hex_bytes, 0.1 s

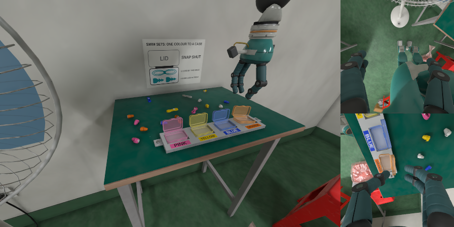R 240 143 380, 1 100 0, -16 0 99, 31, tips 0 -25 145, 12 24 147, -12 23 147. L -227 -71 -103, 0 100 0, 70 0 71, 126, tips 0 75 145, 12 -74 147, -12 -74 147. Base. Head -45 31. Camera 246, 0 51 86, 100 0 0

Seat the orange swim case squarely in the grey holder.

7E97F58347FF7F1870BF1800800800800800800800800800800800800800800800000800800800800800800800800800800800800800800
